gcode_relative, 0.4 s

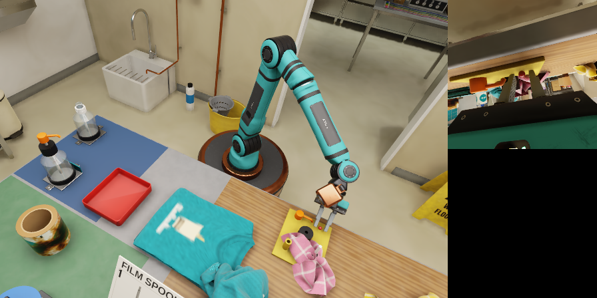R 612 381 27, 79 -16 -59, 20 98 0, 28. Base. Camera 1221 95 917, -69 -13 -71, -28 96 9

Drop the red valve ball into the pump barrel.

G91 G1 X-0.6 Y0.5 Z-0.3 A0.0 B0.0 C0.0 S0.0
